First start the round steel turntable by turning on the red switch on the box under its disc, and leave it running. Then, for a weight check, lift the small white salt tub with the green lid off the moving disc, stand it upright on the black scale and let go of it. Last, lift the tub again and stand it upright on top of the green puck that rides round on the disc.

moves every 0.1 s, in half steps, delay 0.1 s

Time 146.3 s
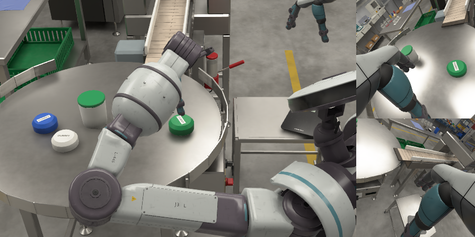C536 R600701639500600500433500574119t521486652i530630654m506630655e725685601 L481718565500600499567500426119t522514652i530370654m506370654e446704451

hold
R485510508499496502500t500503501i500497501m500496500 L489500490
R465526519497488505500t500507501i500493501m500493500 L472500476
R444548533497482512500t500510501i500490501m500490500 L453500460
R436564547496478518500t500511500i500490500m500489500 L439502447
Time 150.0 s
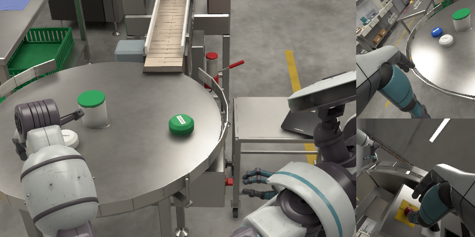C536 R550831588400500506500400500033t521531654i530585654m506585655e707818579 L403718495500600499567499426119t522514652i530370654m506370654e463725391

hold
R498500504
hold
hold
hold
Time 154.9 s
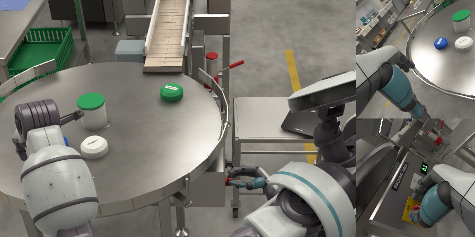C536 R537826593400500506506509599031t521532653i529583655m506584654e699836539 L403718495500600499567499426119t522514652i530370654m506370654e463725391

R504500500t500497500i500502500m500503500
R513500500t500494500i500506500m500507500
R521500499t500490500i500510500m500510500e519490489
Rm500507500e509498471
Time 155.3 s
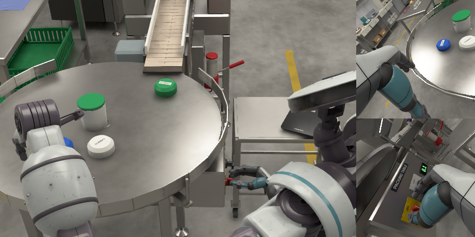C536 R540826593400500506506509599045t521526653i529590655m506592654e701835538 L403718495500600500567499426119t522514652i530370654m506370654e463725391

R505500498m500503500e495506455
R500500500e486510449
R510502498i500501500m500501500e502500463
R531500499t500496500i500504500m500504500e526486482
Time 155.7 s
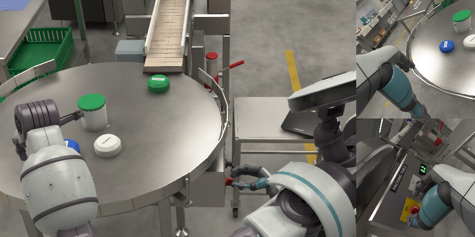C536 R541827593400500506506509599050t521523653i529593655m506593654e700836530 L403718495500600500567499426119t522514652i530370654m506370654e463725391

R541490506504496502500t500492500i500508500m500507500e541476497
R532468522514490507500t500489500i500510500m500510500e533480509
R520444538524484509500t501489500i500511500m500511500e516488517
R520428552530480512500t501489500i500511500m500511500e504498511
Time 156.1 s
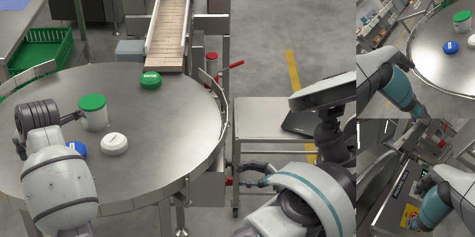C536 R547820596400496500500500600070t521513653i530603655m506604654e707832532 L403718495500600500567499426119t522514652i530370654m506370654e463725391

R523418558532480513500t500489500i500511500m500511500e487508494
R524414560532478511500t500488500i500511500m500511500e463524476
R522408561533478509500t500488500i500511500m500511500e444534482
R520400560533478509500t500488500i500511500m500511500e447532519
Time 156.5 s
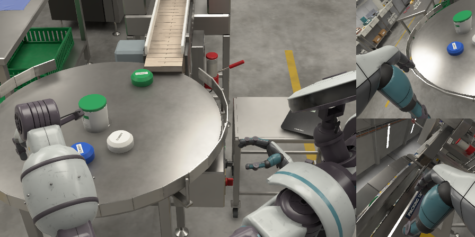C536 R552800609402491480483473595103t521496653i530620655m506619655e702835532 L403718495500600500567499426119t522514652i530370654m506370654e463725391

R513396557533478505500t500489499m500511500e464516571
R506390554530476501500t500492498i500506499m500509500e478498611
R494386546529474499500i500505499e488480642
R480386537529472496500e492460662
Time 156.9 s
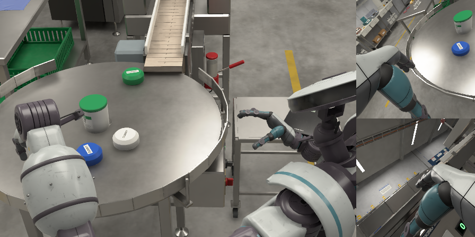C536 R553780617407496464469456584119t521486652i530628654m505629655e697835553 L403718495500600499567499426119t522514652i530370654m506370654e463725391

R467392528528474493500e494440675
R456400523526476488500
R450408516522478486500
R447420510517482484500e490394655
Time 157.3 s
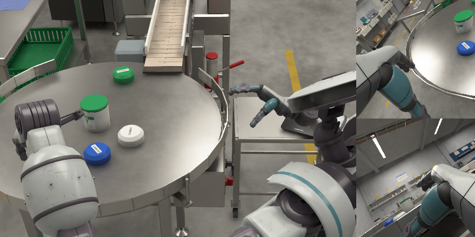C536 R544758621417512446449445566119t521486651i530628654m505630655e695820589 L403718495500600499567499426119t522514652i530370654m506370654e463725391

R446434507515488483500e496384640
R446442506513490482500e490384624
R446450506510492483500
R445454503509494482500
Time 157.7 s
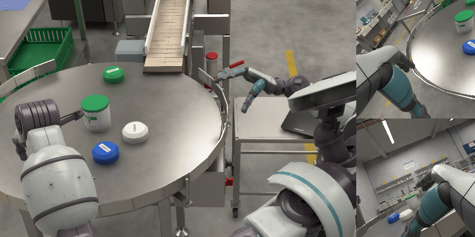C536 R534748622423526442439446557119t521486651i530628654m505630655e692798614 L403718495500600499567499426119t522514652i530370654m506370654e463725391

R445458503509498480500
R445458505509498480500
R441460503509500480500
R435462502508502479500
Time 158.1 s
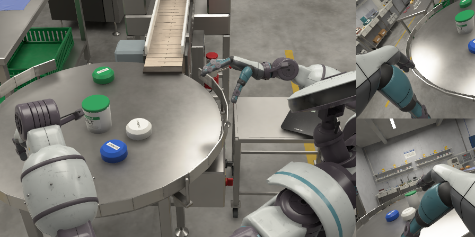C536 R523740623429540442430452552119t521486651i530628654m505630655e681783629 L403718495500600499567499426119t522514652i530370654m506370654e463725391

R430462502509502477500
R421462502509504476500
R411460500511506472500
R397460498510510469500
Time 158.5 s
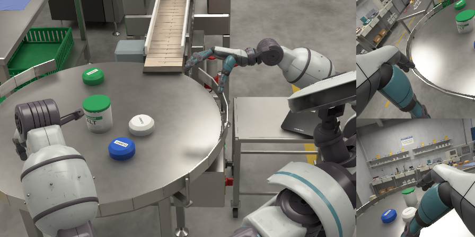C536 R508733624436555446423461551119t521486651i530628654m506630655e661774639 L403718495500600499567499426119t522514652i530370654m506370654e463725391

R386462497512512466500
R378470495513514464500
R375478492513516464500
R373490488515516465500e348412503
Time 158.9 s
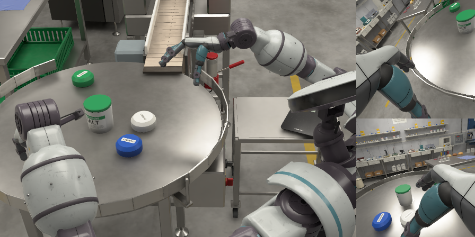C536 R485727624448572455420477555119t521486651i530628654m506630655e630759645 L403718495500600499567499426119t522514652i530370654m506370654e463725391

R373498488517516464500e350408490
R373510488517518464500e351412478
R375520487519518465500e355422464
R376530485521518466500e357424452
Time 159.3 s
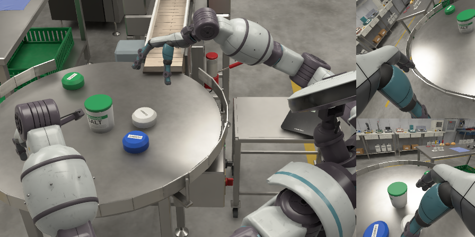C536 R461729623464588467422491562119t521486651i530628654m506630655e601741641 L403718495500600499567499426119t522514652i530370654m506370654e463725391

R379534484520516467500e360428440
R381542485522516468500e362436428
R381548485524516469500e360440413
R382548482525516470500e365444398
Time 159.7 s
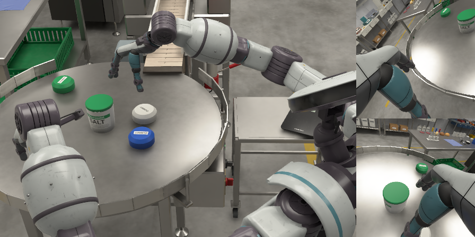C536 R438737622483597482428501570119t521486651i530628654m506630655e573727627 L403718495500600499567499426119t522514652i530370654m506370654e463725391

R382548477524514472500e366442381
R396536473524512478500e382434380
R419526470520508485500e412440396 Le504500497
R448510480516504494500e451458430
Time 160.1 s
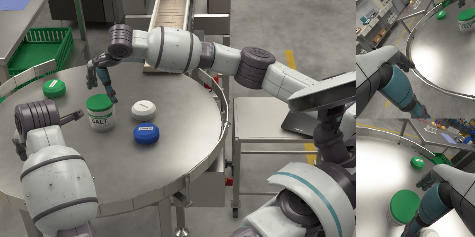C536 R419744619500600496435503576119t521486651i530628654m506630655e549715604 L402718495501600499567499426119t522514652i530370654m506370654e463725391

R476502491509502500500e482478467
R495506497
L501500503
hold
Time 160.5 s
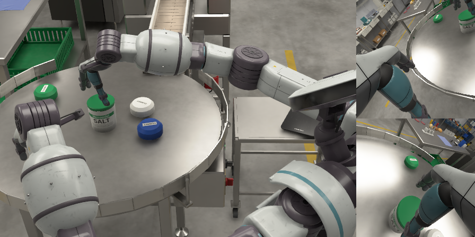C536 R416744618500600500436500577119t521486651i530628654m506630655e547712599 L403718495500600499567499426119t522514652i530370654m506370654e464723390

hold
R499500497
R499500497 L502498501
R499502497
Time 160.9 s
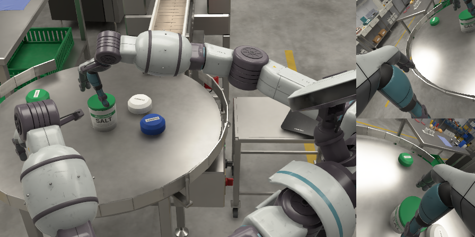C536 R416744617500600500436500576119t521486651i530628654m506630655e546712599 L403718495500600500567499426119t522514652i530370654m506370654e463723390

hold
hold
hold
hold
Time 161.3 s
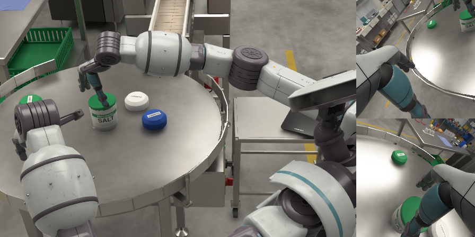C536 R416745617500600500436500576119t521486651i530628654m506630655e546712599 L403718495500600500567499426119t522514652i530370654m506370654e463723390

hold
hold
hold
hold
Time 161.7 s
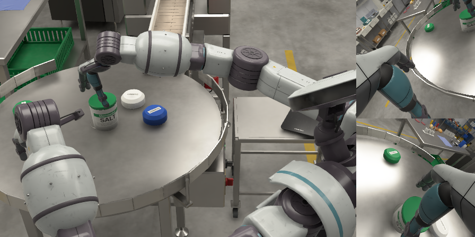C536 R416745617500600500436500576119t521486651i530628654m506630655e546712599 L403718495500600500567499426119t522514652i530370654m506370654e463723390

hold
hold
hold
hold
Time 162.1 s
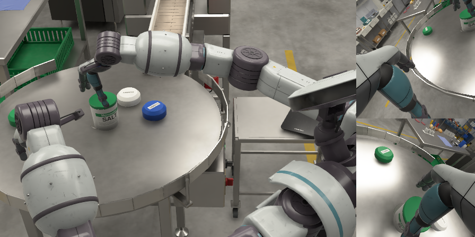C536 R416745617500600500436500576119t521486651i530628654m506630655e546712599 L403718495500600500567499426119t522514652i530370654m506370654e463723390

hold
hold
R502498501
hold
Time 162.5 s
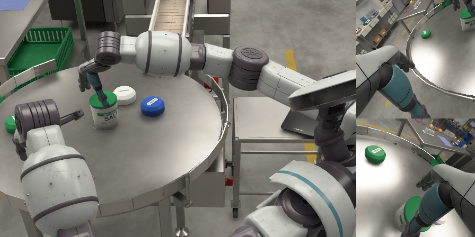C536 R416745617500600500436500576119t521486651i530628654m506630655e547712599 L403718495500600500567499426119t522514652i530370654m506370654e463723390

hold
hold
hold
R502500505500498500500
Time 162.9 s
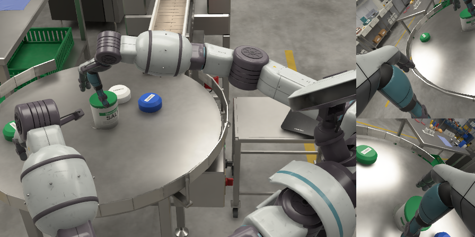C536 R416744617500600500436500576119t521486651i530628654m506630655e547712599 L403718495500600500567499426119t522514652i530370654m506370654e463723390

R506500512500496500500e508490511
R510500520500492500500e517486519
R514500527500488500500e523490526
R515500529499484502500
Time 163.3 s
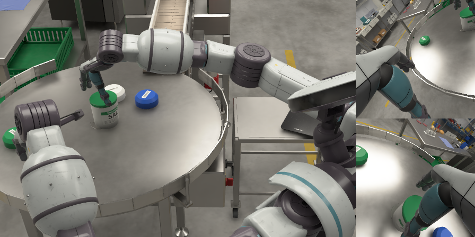C536 R417744621500600501432500573119t521486651i530628654m506630655e550710603 L403718495500600500567499426119t522514652i530370654m506370654e463724390

R516506527498480499500
R513518524498480499500
R507534517500480500500
R503550512499480502500
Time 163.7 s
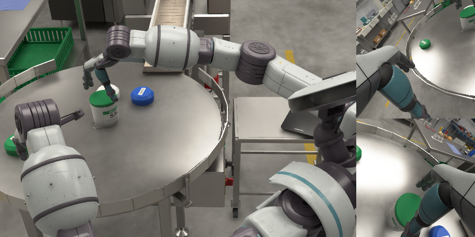C536 R420748625500600501422500563119t521486651i530628654m506630655e554713609 L403718495500600500567499426119t522514652i530370654m506370654e463724390

R499554506499480502500t500505502i500499501m500499500
R500552504498482499500t500509502i500495501m500495500
R499538502498482499500t500511502i500492501m500492500e508522511
R498522504500482500500t500511500i500490500m500490500e507512508
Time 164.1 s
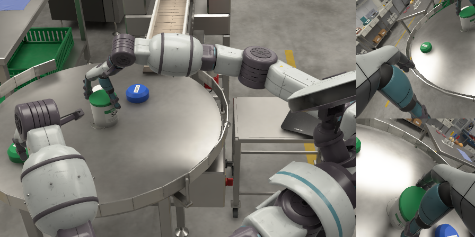C536 R420758626500600500414500552108t521495654i530623655m506625655e556720612 L403718495500600500567499426119t522514652i530370654m506370654e463724391

R498508504499480502500t500504500i500490500m500489500e507510508
R498502504499480502500t500495500i500491500m500489500e504508506
R497502505500480500500t500501500i500502500m500501500
R496500503500480500500t500510501i500500501m500503500
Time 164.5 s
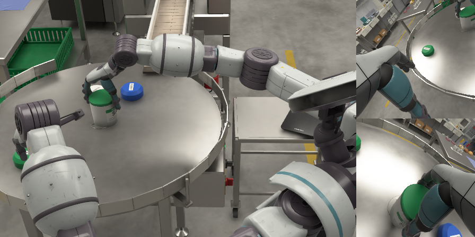C536 R420759627500600500408500539099t521494654i530614655m506614655e557722613 L403718495500600499567499426119t522514652i530370654m506370654e463724390

R499502502498482499500t500520501i500497501m500501500
R499502502498482499500i500492501m500497500
R496500503500480500500i500490501
R496500503500480500500t501510500i500488500m500496500
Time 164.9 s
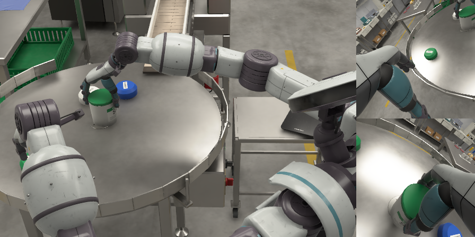C536 R419759628500600500403500526090t521505654i530615655m506616655e557723613 L403718495500600500567499426119t522514652i530370654m506370654e463724391

R496500503500480500500
R499500502498482499500i499490501
R499498502498482499500t501511501i499492501
R497492501500480500500
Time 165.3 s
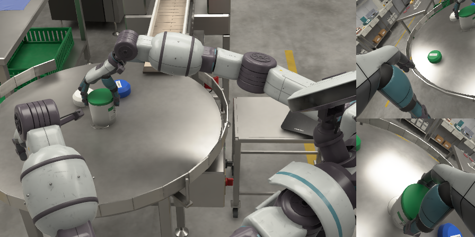C536 R419759628500600500401500511089t521504654i530614655m505615655e555725612 L403718495500600499567499426119t522514652i530370654m506370654e463724391

R498480499500480500500
R498460499500480500500e481470480
R504442502500482500500e489450481
R531436515500492500500e519458516
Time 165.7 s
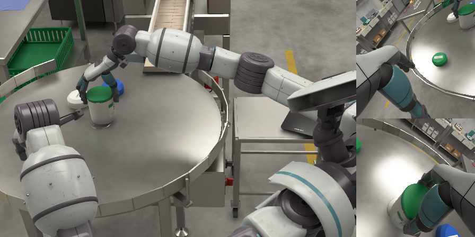C536 R418753629500600500400500499090t521504654i530614655m505615655e553720608 L402718495501600499567499425119t522514652i530370654m506370654e463724391

R561446529500502500500e556476555
R587456546500506500500e588486580
R596458550498506499500e596490577 L503498504
R601462548498508499500e598494573
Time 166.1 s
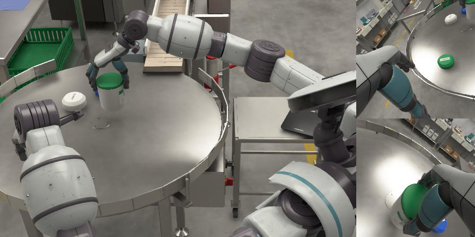C536 R433744636500600501400500501090t522504654i530614655m505615655e568716622 L403718495500600499567499426119t522514652i530370654m506370654e463724390

R600462545498508499500e593500564
R603466549498508499500
R604468552498508499500
R606472553498508499500
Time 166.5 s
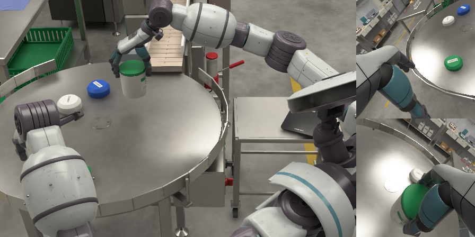C536 R454737646499600501400499506090t522504654i530614655m505615655e587717634 L403718495501600500567499426119t522514652i530370654m506370654e463724391

R605476550498508499500e591498541
R605478550498508499500e596498537
R606480548499508497500e594498531
R607486551499508497500e591504528
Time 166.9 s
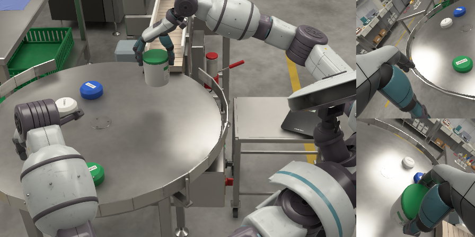C536 R477733657500600500401500512090t522504654i530614655m505615655e607717642 L403718495501600500567499426119t522514652i530370654m506370654e463724390

R604486552498508499500e595504523
R607490551498508499500e597506520
R607494549501506498500e597508515
R607496549501506498500e594508512
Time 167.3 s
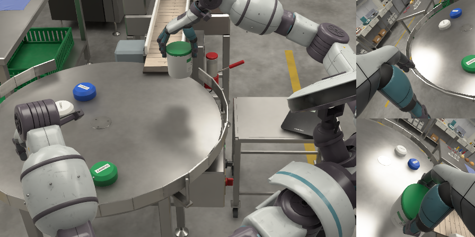C536 R496731666499600501401499516090t522504654i530614655m505615655e626718646 L403718495500600500567499426119t522514652i530370654m506370654e463724390

R605500550498508499500e591512508
R604504552498508499500e589510505
R602506551498508499500
R605510550499506497500
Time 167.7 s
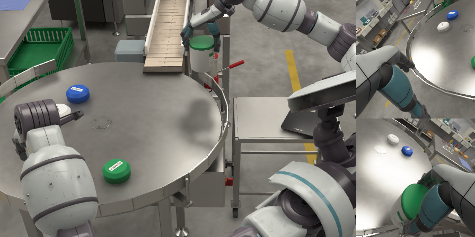C536 R517733676499600500402499522090t522504654i530614655m505615655e645721648 L403718495501600500567499426119t522514652i530370654m506370654e463724390

R604512547499506497500
R601516548500508500500e584516491
R601522548500508500500e586514488
R603524549500508500500e585512485
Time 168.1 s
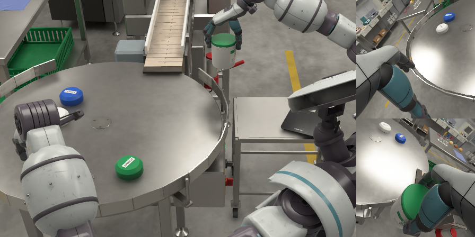C536 R541737687499600500404499527090t522504654i530614655m505615655e663725646 L403718495500600500567499426119t522514652i530370654m506370654e463723390

R601530548499506497500e579516482
R599532547498506499500e578516480
R596534546498506499500e572512479
R596542546501508498500
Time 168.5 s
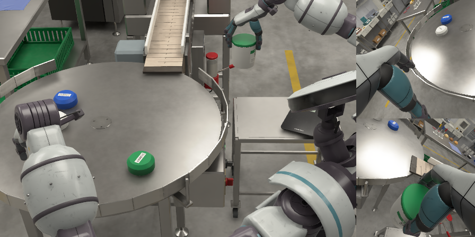C536 R559744696500600500405500531090t522504654i530614655m505615655e679728642 L403718495501600499567499426119t522514652i530370654m506370654e463724391

R594544545501508498500
R593550542500508500500
R590552543500508500500
R587558541500506500500
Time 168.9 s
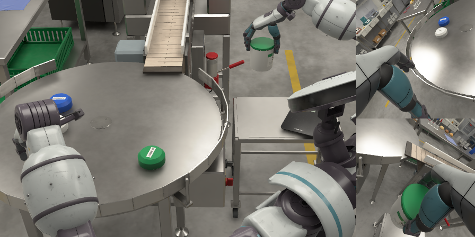C536 R578754705500600500407500536090t522504654i530614655m505615655e692732637 L403718495500600500567499426119t522514652i530370654m506370654e463724391

R585562540500506500500e556506471
R583568540500508500500
R581570539500508500500
R577576534501508498500
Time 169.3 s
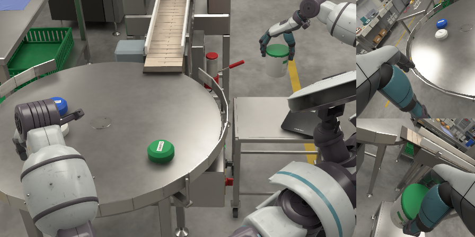C536 R597770714500600500409500541090t522504654i530614655m505615655e702734631 L403718495500600500567499426119t522514652i530370654m506370654e463724390

R573580533501508498500
R567584532500508500500
R565586531500506500500
R560590528500506500500
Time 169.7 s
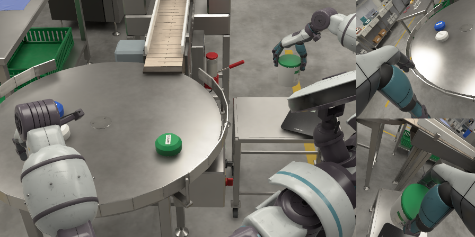C536 R611788721500600500411500546090t522504654i530614655m505615655e708736627 L403718495500600500567499426119t522514652i530370654m506370654e463724390

R558592528500508500500
R552596525500508500500
R548598521502508501500
R542602518503506499500e504510497
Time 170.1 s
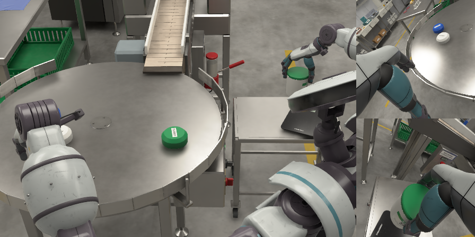C536 R620806725500600499414500550090t522504654i530614655m505615655e711739625 L403718495500600500567499426119t522514652i530370654m506370654e463724390

R541602517501506498500e497512501
R533598518500508500500e491518505
R529594514500508500500e492522503
R521578508e492518503
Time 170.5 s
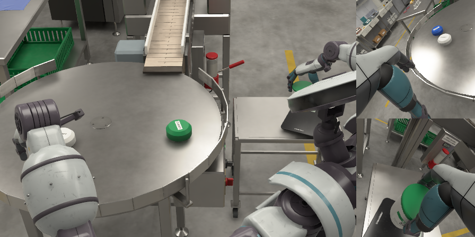C536 R628829729500600499416501555090t522504654i530614655m505615655e709743626 L403718495500600499567499426119t522514652i530370654m506370654e463724391

R515556505503504499500
R507526503
hold
hold
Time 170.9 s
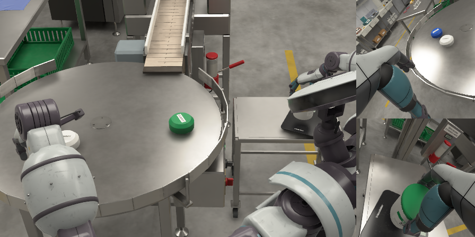C536 R630835730500600500417500556090t522504654i530614655m505615655e709745627 L403718495500600499567499426119t522514652i530370654m506370654e463724391

hold
hold
R504516497
R508532497
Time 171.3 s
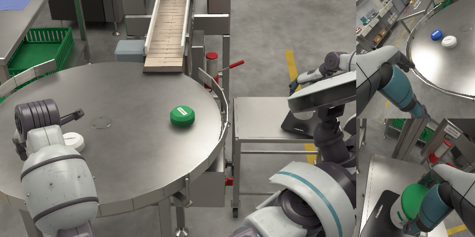C536 R630836730500600500417500556090t522504654i530614655m505615655e709745627 L403718495500600499567499426119t522514652i530370654m506370654e463724391

R508542497
R504534500499500502500
R504528497
R503518499
